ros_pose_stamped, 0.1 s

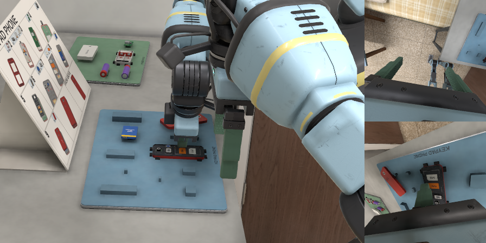R 414 -161 831, 1 -43 -90, -1 90 -43, 0. L 382 300 1076, 0 0 -100, 0 -100 0, 110. Base. Camera 479 1017 1467, -5 -89 -45, -100 2 6
right_pose: {position: {x: 0.4142, y: -0.1611, z: 0.8310}, orientation: {x: -0.006, y: 0.975, z: -0.222, w: 0.003}}
right_gripper: {position: 0.0000}
left_pose: {position: {x: 0.3817, y: 0.3004, z: 1.0759}, orientation: {x: 1.000, y: -0.001, z: 0.000, w: 0.000}}
left_gripper: {position: 0.1100}
base: {forward: 0.0000, left: 0.0000, turn_left: 0.000}

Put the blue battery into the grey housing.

right_pose: {position: {x: 0.4142, y: -0.1621, z: 0.8350}, orientation: {x: -0.006, y: 0.975, z: -0.222, w: 0.003}}
right_gripper: {position: 0.0120}
base: {forward: -0.0001, left: -0.0001, turn_left: 0.000}
